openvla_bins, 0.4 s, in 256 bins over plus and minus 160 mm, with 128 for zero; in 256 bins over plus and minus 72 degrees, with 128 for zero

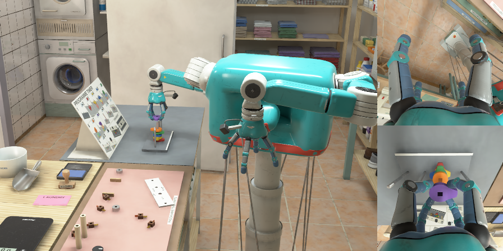R -149 -41 2251, -1 93 36, -77 22 -59, 38, tips 0 -26 123, 26 0 122, 0 25 123, -25 0 122. L 175 96 1360, 0 93 36, -94 -13 33, 126, tips 0 73 123, 73 0 123, 0 -73 123, -73 0 123. Base. Camera 902, 0 -93 -35

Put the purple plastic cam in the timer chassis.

128 133 129 128 128 128 47 128 128 128 128 128 128 128 128 128 128 128 128 128 128 128 128 128 128 255 128 128 128 128 128 128 128 128 128 128 128 128 128 128 128
